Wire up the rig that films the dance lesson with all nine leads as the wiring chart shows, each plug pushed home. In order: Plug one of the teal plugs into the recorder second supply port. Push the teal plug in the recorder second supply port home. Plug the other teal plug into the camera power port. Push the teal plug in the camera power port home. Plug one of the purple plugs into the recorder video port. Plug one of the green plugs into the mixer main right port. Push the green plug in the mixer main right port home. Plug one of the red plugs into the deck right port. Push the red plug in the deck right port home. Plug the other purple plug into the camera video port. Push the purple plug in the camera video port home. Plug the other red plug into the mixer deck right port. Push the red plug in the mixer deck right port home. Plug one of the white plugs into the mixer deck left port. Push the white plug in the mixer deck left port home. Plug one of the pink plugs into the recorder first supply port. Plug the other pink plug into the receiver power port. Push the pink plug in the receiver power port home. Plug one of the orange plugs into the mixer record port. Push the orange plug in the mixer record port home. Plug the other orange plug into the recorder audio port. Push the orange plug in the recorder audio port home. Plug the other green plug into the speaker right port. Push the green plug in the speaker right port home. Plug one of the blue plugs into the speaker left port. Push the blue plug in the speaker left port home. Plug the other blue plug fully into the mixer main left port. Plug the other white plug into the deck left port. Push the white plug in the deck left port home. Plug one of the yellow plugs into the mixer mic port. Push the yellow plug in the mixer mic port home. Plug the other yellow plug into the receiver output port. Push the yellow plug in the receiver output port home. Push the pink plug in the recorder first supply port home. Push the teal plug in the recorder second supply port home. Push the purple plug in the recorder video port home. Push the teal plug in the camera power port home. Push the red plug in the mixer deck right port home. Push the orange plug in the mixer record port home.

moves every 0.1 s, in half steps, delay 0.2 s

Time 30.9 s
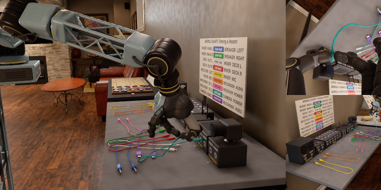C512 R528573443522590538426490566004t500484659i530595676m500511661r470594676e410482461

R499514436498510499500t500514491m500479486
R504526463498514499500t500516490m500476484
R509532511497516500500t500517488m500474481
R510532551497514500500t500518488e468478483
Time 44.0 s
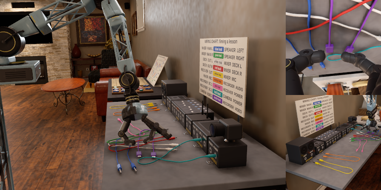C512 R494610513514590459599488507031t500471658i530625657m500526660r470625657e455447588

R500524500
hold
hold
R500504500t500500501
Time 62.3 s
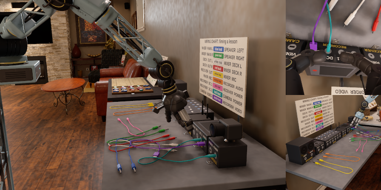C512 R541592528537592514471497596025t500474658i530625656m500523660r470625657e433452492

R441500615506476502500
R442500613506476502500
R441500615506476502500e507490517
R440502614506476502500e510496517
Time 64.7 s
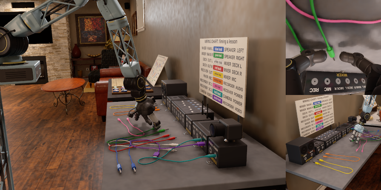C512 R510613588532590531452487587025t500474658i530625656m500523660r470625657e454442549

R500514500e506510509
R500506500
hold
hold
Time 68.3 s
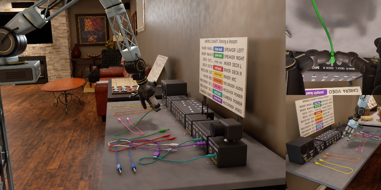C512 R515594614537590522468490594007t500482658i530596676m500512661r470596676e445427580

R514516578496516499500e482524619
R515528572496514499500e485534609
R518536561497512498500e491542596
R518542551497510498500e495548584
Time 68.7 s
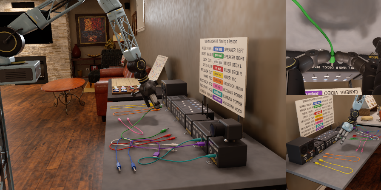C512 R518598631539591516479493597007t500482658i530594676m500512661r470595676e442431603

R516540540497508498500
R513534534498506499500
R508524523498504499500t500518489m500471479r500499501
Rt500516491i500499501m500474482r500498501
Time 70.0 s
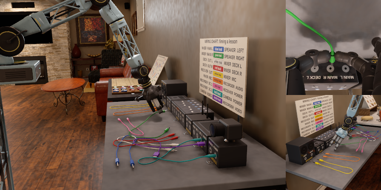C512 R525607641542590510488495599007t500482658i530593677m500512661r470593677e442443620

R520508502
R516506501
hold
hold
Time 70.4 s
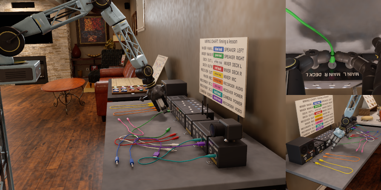C512 R531608642543590509490495599007t500482658i530593677m500512661r470594676e443447620

hold
hold
R507500500
R512498501
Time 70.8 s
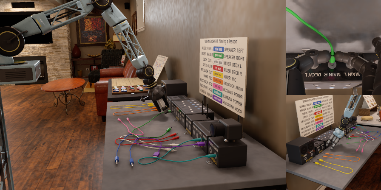C512 R531608642543590509490495599007t500482658i530593677m500512661r470594676e443447620

R514498500
R516498501t500510495i500501500m500482489r500501500
Rt500512493m500479486
R507500500t500514492m500477484
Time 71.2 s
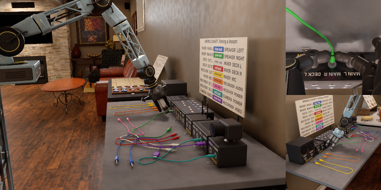C512 R533607642543590509490495599007t500482658i530593677m500512661r470594676e444448619

Rt500516491m500474482
Rt500518489m500472479
Rt500519488m500469476
Rt500510495m500483490
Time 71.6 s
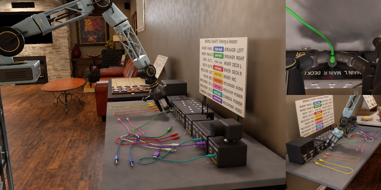C512 R534607642543590509489495599007t500482658i530595677m500513661r470595676e444448619

Rt500499500m500499500
Rm500501500
Rt500499500
R500500500t500498500m500501500
Rt500498500m500502500
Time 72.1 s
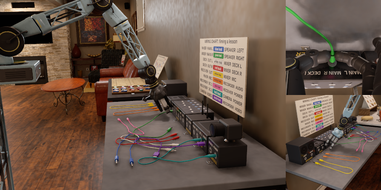C512 R534607642543590509489495599008t500482658i530595677m500513661r470595676e445448619

R500500500500502500500t500498500
Rt500499500
R496502499500498500500t500501500
R488502496502494501500
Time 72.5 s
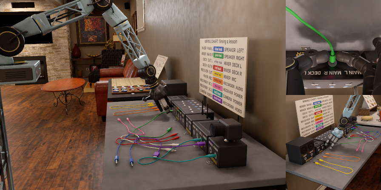C512 R534607642543590509490495599012t500480658i530595677m500515661r470595676e444448619

R482506495500490503500i500504498r500504498
R483510496500486503500t500501500i500516491m500501499r500516491
R490512498499486502500t500501500i500523486r500520488
Ri500522486m500500499r500519488
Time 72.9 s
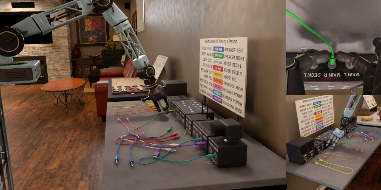C512 R531609641541590512483495598011t500481658i530599674m500515661r470600674e446447615

Rt500501500i500514490r500514489
Ri500508493r500510492
Ri500505496r500507494
hold
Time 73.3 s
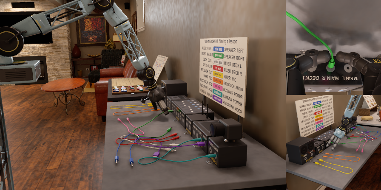C512 R531609642541590513480495598010t500482658i530621660m500516660r470620660e447447613

Rt500501500m500499500
R497500500t500504500i500501499m500495500r500501499
R497498500t500505500
Rt500505500m500495500
Rt500505500m500495500
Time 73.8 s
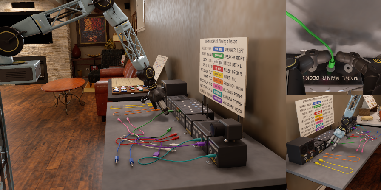C512 R530610642541590513480495598006t500484658i530624657m500513660r470624657e447447613

Rm500495500
Rt500505499m500494499
R506500502t500502498m500496498
R512498501t500510493i500495504m500485490r500497503
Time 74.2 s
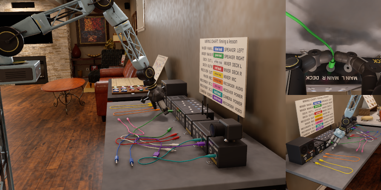C512 R530609642541590513480495598000t500487659i530625657m500510661r470624657e447447613

R516498501t500516489i500493506m500476483r500494505
R520498502t500519487i500493506m500470478r500493506
R524498504i500492506m500472480r500492506
R528496505i500492506r500492506
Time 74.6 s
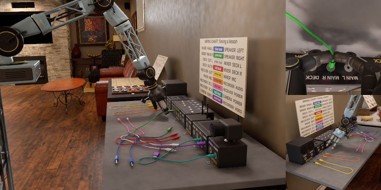C512 R531609642540591513480495598000t500489657i530620661m500508659r470621660e448448613

Ri500492506r500492506
Ri500492505m500474482r500492505
R512496501i500492505r500492505
Ri500492505r500492505
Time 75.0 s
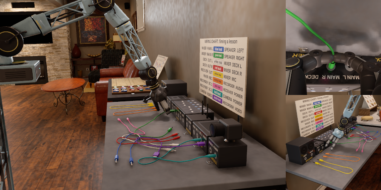C512 R534609642541591513480495598000t500490656i530611667m500506658r470612667e448449612

Ri500492505r500492505
R518496503i500492504r500492504
R525496503i500495502r500493504
R527494504i500497501r500494503
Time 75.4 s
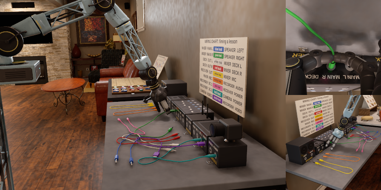C512 R534610642541590513480495598000t500490657i530602673m500507658r470602673e448449612

R527490504i500496501
R527492504r500497501
R527496504
hold
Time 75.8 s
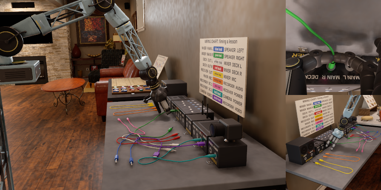C512 R534610642540591513480495598000t500490656i530596676m500506658r470596676e448449612

hold
hold
R513494502t500515490i500502500m500476483r500501499
R504494501t500508495i500510495m500486491r500511495
R500494500t500496500i500518490m500502499r500520489
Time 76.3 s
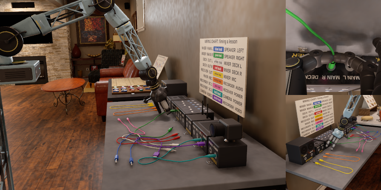C512 R534610642541590513480495598000t500490656i530594676m500506657r470594676e448449613

R500492500t500489502i500522486m500512502r500519489
R500486500t500488502i500520487m500513502r500518488
R496482499t500490501i500515489m500512502r500514489
R491476499t500495500m500505501
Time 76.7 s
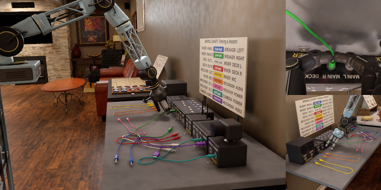C512 R534609642541590513480495598005t500484657i530613665m500513659r470613666e448448612

R486470495t500499500m500501500
R473452479502508501500t500501500m500499500
R457438457502518501500
R443440438502534501500m500499500
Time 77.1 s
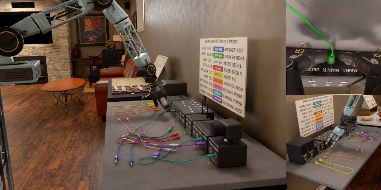C512 R532603641541590513480495598019t500478658i530625657m500520660r470624657e445440611

R434458427502548501500
R435480425502558501500
R440492429500562500500
R443498431500564500500
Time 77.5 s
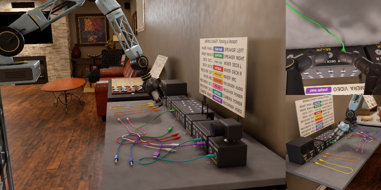C512 R519592628543590504507492599018t500479658i530625657m500519660r470624657e433428619

R443500431500566500500
R443500431501566498500
R443500431500566497500
R443500431498564499500
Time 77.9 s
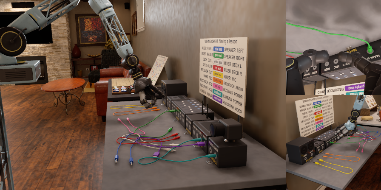C512 R507592613540591486551490585017t500479658i530625657m500519660r470625657e423428633

R443502431498564499500
R442510430498562499500e470540560
R440524429498558499500e484546550
R446540435498546499500e505548531
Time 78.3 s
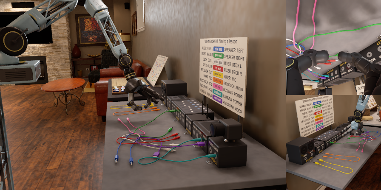C512 R495592598531590471584489553017t500479658i530625657m500519660r470625657e416433645

R453552442498532499500e521546512
R463550455500520500500e526538501
R471540468500512500500e524530497
R485522482500506500500e514516498
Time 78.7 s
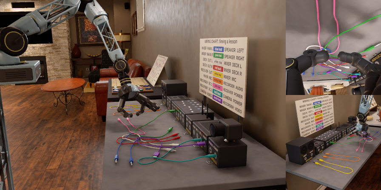C512 R484601585522590462596488526017t500479658i530625657m500519660r470625657e419442647

Re506506499
hold
hold
R494520498
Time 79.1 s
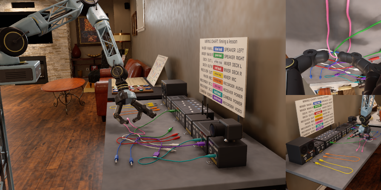C512 R481605582520590462597488522017t500479658i530625657m500519660r470625657e421444647

R490538498
R490544498
R494536498
R496528499
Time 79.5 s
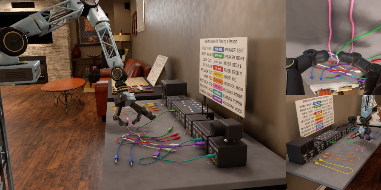C512 R480610581520590461597488522017t500479658i530625657m500519660r470625657e424448647

R498522499
hold
hold
hold
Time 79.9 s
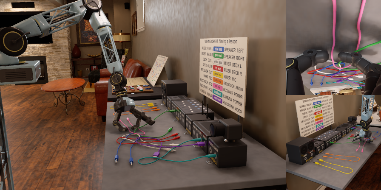C512 R479616581520590461597488522017t500479657i530625657m500519660r470625657e426451647

hold
R500504500
hold
R500504500
hold
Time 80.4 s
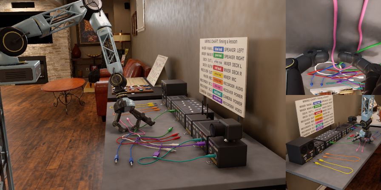C512 R479616581520590462597488522016t500479657i530625657m500519660r470625657e427451646

hold
Rt500502501m500496500
Rt500503501m500495500
Rt500503501m500495500
Rt500503501m500495500
Rt500503501m500495500
Rt500503501m500495500
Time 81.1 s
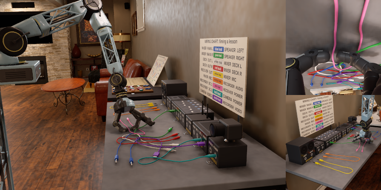C512 R479616581520590462597488522009t500482657i530625657m500515660r470625657e427451646

Rt500503501m500495500
Rt500503501m500495500
Rt500503501m500495500
Rt500504501m500494500
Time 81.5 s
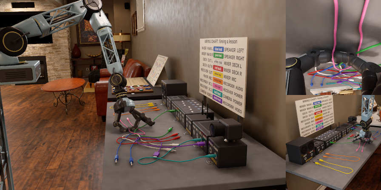C512 R479616581520590462597488522000t500486657i530625657m500509660r470625657e427451646

Rt500504500
Rt500503498i500499501m500493496
Rt500511493i500495505m500482487r500494505
Rt500517488i500493506m500472478r500493506
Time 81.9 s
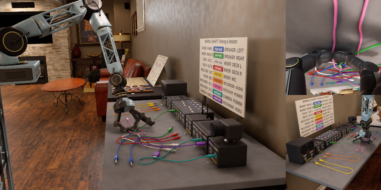C512 R479616581520590462597488522000t500487659i530625657m500507662r470625657e427451646

Rt500519487i500493506m500469475r500493506
Ri500490507m500470476r500492506
Ri500493505r500492506
Ri500494504r500492506
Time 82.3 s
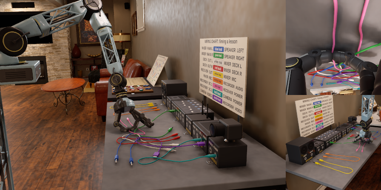C512 R479616581520590462597488522000t500488658i530615666m500506661r470617663e427451646

R500500500r500492505
R498496499t500519487r500492505
R498490499r500492505
R500484497i500499501r500492505
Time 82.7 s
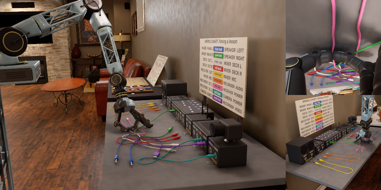C512 R479615581521590462597487522000t500488658i530609670m500506661r470607670e427450646

R500480497
R498478499t500516489i500502499m500474480
R500482500t500513492i500499501m500478485r500496502
R500490500t500510494m500483489
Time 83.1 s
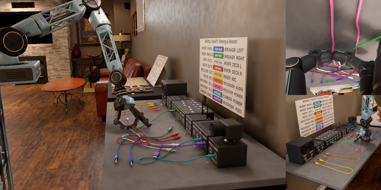C512 R479611581520590462597488522000t500488658i530607671m500506661r470599675e425448646

Ri500499500m500484489r500499500
Rt500510494i500502499
Rm500483489r500500499
R486500502i500505497r500499500
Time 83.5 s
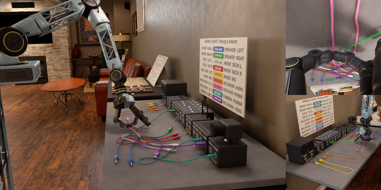C512 R479610581520590462597488522000t500488659i530602674m500506662r470597676e424447646

R459500506i500504497r500498501
R437500510i500503498r500498501
R430502509
R433502509
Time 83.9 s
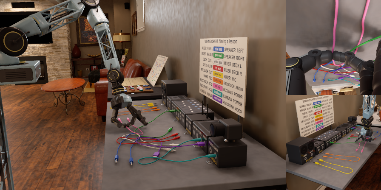C512 R471610582520590462597488523000t500487659i530604673m500506662r470596676e422445647

R433502509
R444508507
R467520506
R488522504
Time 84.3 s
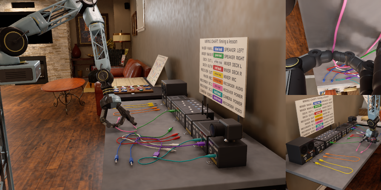C512 R458611584521590462597487523000t500487659i530605672m500506662r470595676e419442649

R497514500
hold
hold
hold
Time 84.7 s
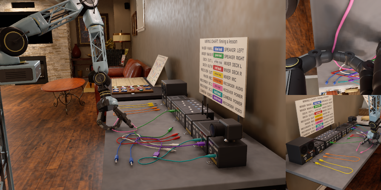C512 R456614584520590461597488522000t500487659i530605672m500506662r470595676e420445649

Rt500508495i500505497m500486490r500503499
Rt500500497i500506496m500498494r500514492
Rt500491499i500511492m500511497r500523486
Rt500488500i500515488m500516498r500519488
Rt500488501m500517501r500516489
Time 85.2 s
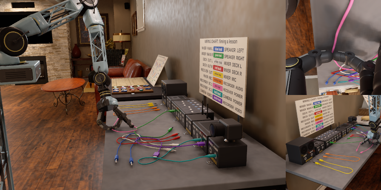C512 R456614584520590461597488522000t500487658i530610669m500508661r470602673e420445649

Rt500493500i500510491m500509501r500511491
Rt500497500i500505496r500507494
Ri500505496
Rr500504496
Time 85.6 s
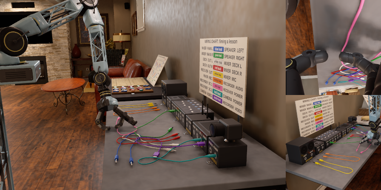C512 R456614584520590461597488522024t500476658i530620661m500523660r470623659e420445649

hold
Ri500502498
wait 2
Ri500503497
R500494500
R500486500
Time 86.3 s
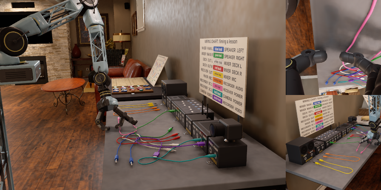C512 R456614584520590461597488522025t500475658i530622659m500523660r470622659e420445649

R498474499
R498462499
R498454499
R500452500
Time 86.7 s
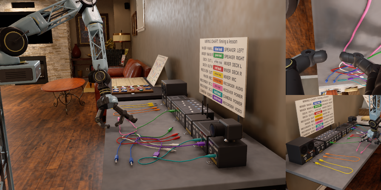C512 R456609584520590462597488523025t500475658i530622659m500523660r470622659e417440649

R500464500
R501482498
R501496498
Rr500504496
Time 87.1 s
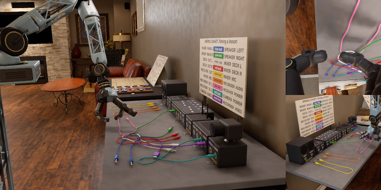C512 R456601584520590462597488522025t500475658i530622659m500523660r470622659e412434649

hold
R512490496500496500500t500501500i500502498m500499500r500503498
R534472487500486500500t500503499i500501499m500496499r500501499
R558460477500472500500t500501500i500503498m500499500r500502498
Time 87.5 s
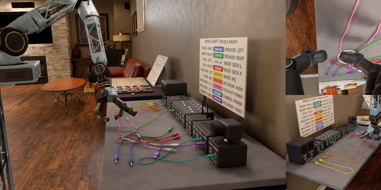C512 R457601584521590462596488523025t500475658i530622659m500523660r470622659e412434648

R575458470500456500500t500503499i500502499m500496499r500499501
R578468472500448500500t500500501i500503497m500501501r500502499
R572482475500446500500
R561494479501446498500
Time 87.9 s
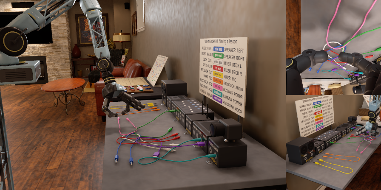C512 R471593579530590469586488550019t500477657i530624658m500520659r470624658e419424633

R557498479501448498500t500499500i500504497
R557500479503448500500
R555500480503448500500i500503497
R553500481503450500500i500501499
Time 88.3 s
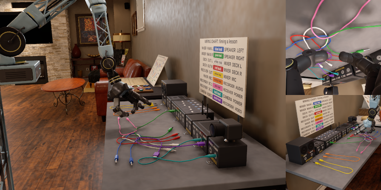C512 R484592575540590482561489579022t500476658i530624658m500522660r470624658e430420611

R550500481503450500500
R549500483503452500500
R545502481502456501500
R544500482502458501500
